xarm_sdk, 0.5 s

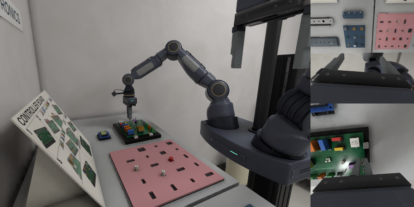R 491 -453 54, 0 0 -100, 10 -99 0, 11. L 392 289 358, 0 0 -100, 0 -100 0, 110. Base. Camera 686 510 347, -35 -91 -21, -94 35 1
right.set_servo_cartesian([490.6, -453.5, 54.0, -179.9, 0.0, 5.8])
right.set_gripper_position(84)
left.set_servo_cartesian([391.9, 289.0, 357.9, -180.0, 0.1, 0.0])
left.set_gripper_position(850)
base.move(0.0, 0.0, 0.0)

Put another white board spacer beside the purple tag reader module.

right.set_servo_cartesian([490.6, -453.6, 42.5, -180.0, 0.0, 5.8])
right.set_gripper_position(0)
left.set_servo_cartesian([391.9, 289.1, 357.9, -180.0, 0.1, 0.0])
base.move(0.0, -0.1, 0.0)
